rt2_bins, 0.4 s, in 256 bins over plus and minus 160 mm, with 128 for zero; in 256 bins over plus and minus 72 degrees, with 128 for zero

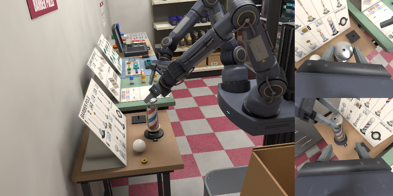R 511 -61 1026, 40 57 -72, 83 -56 0, 69. L 559 61 1005, 51 -47 -72, -67 -74 2, 59. Base. Camera 628 1132 1504, -4 -91 -42, -99 9 -8

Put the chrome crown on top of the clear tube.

0 128 128 128 128 128 128 94 129 129 120 126 130 128 136 128 128 128
